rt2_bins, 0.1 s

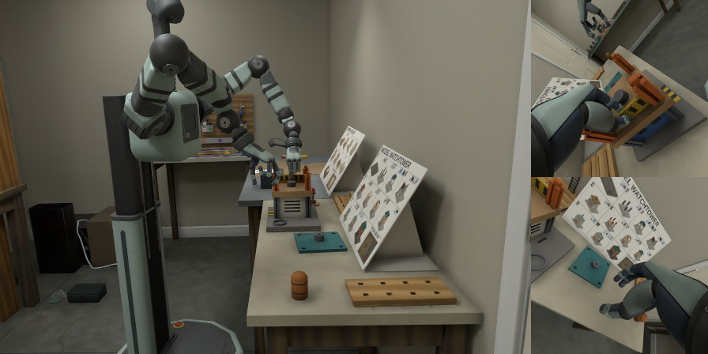R 422 -186 1003, -1 1 -100, 100 0 -1, 44, tips 13 11 105, 20 68 106, 5 68 105, -8 34 56. L 455 141 941, -1 -9 -100, -23 97 -8, 0, tips 13 -33 104, 14 -46 105, 6 -37 59, -8 -34 52. Base. Camera 663 -1297 1267, -20 95 -22, 98 20 -4

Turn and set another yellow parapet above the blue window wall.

0 133 130 127 128 128 133 113 128 128 128 128 128 128 128 128 128 128 128 128 128 128 128 128 128 128 255 128 129 129 128 127 129 128 128 128 128 128 128 128 128 128
